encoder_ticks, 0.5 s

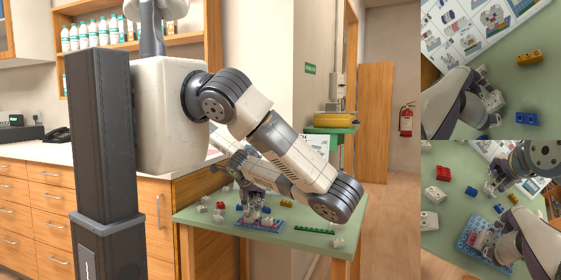R joints 33 37 -76 128 5 -84 68, 386 -62 48, 2 -1 -100, 97 23 2, 13, tips 14 28 124, 15 68 125, 6 45 62, -10 43 56, -22 41 51. L joints 79 9 -117 87 42 -75 119, 555 12 20, 0 0 -100, -93 -36 0, 29, tips 15 -16 124, 15 -77 125, 7 -44 74, -10 -40 66, -21 -39 59. Torso joints 689. Base. Camera -473 -663 447, 74 66 -14, 67 -74 -3
2423,2466,1179,3506,2107,1091,2824,13,14,28,124,15,68,125,6,45,62,-10,43,56,-22,41,51,2944,2152,713,3034,2528,1197,3401,29,15,-16,124,15,-77,125,7,-44,74,-10,-40,66,-21,-39,59,689,0,0,2048

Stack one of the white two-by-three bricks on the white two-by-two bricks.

2424,2465,1181,3508,2112,1086,2822,0,14,27,124,15,67,125,6,45,62,-10,43,56,-21,41,52,2943,2151,713,3032,2527,1198,3401,23,15,-20,124,15,-73,125,7,-43,73,-10,-40,66,-21,-39,59,689,0,0,2048
